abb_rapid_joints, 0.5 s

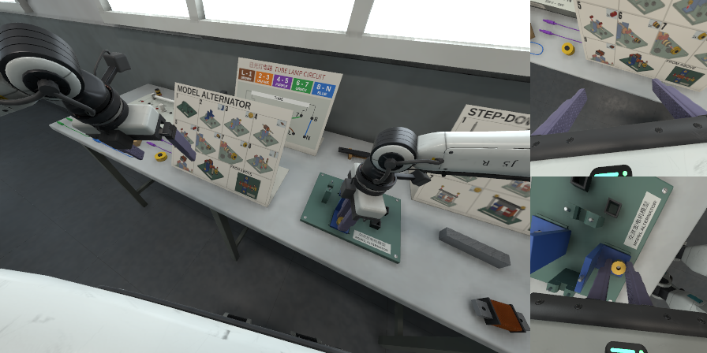R joints 104 35 -117 109 -85 68 161, 423 -146 43, 1 0 -100, -100 1 -1, 26. L joints 89 79 -73 130 -101 90 60, 429 342 193, 41 7 -91, 18 -98 0, 128. Torso joints 329. Base. Head 12 48. Camera 147 17 496, 65 14 -75, 21 -98 0
T_ROB_R: MoveAbsJ [104.4,34.8,-117.3,109.2,-85.1,68.1,161.1], vmax, fine, tool0;
T_ROB_R: g_MoveTo 26.3;
T_ROB_L: MoveAbsJ [89.4,78.9,-73.0,129.8,-101.0,90.4,59.7], vmax, fine, tool0;
T_ROB_L: g_MoveTo 128.0;
Set_torso [329.1];
Set_base [0.0,0.0,0.0];
Set_head [12.3,48.3];

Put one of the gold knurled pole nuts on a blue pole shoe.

T_ROB_R: MoveAbsJ [104.3,34.6,-117.3,108.9,-84.9,68.1,166.8], vmax, fine, tool0;
T_ROB_R: g_MoveTo 41.3;
T_ROB_L: MoveAbsJ [89.4,79.0,-73.0,129.8,-101.0,90.4,59.6], vmax, fine, tool0;
Set_base [-0.1,0.1,0.0];
